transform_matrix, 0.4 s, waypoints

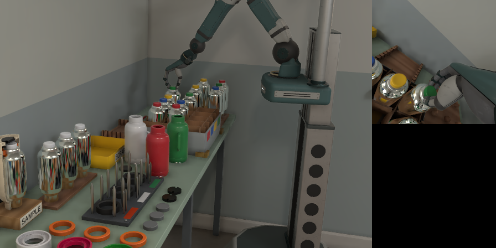R 570 -164 217, 1 -1 -100, 94 -33 2, 27, tips 16 24 124, 24 64 125, 6 66 125. Base. Camera 312 2149 689, 8 -96 -27, -100 -9 4
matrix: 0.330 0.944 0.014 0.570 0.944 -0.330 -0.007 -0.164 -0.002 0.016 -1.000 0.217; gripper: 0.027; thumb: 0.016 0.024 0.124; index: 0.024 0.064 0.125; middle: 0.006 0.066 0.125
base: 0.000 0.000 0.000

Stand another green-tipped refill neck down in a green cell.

matrix: 0.337 0.941 0.018 0.570 0.941 -0.337 -0.010 -0.164 -0.003 0.020 -1.000 0.190; gripper: 0.012; thumb: 0.018 0.043 0.119; index: 0.022 0.053 0.122; middle: 0.006 0.058 0.122
base: 0.000 0.000 0.001
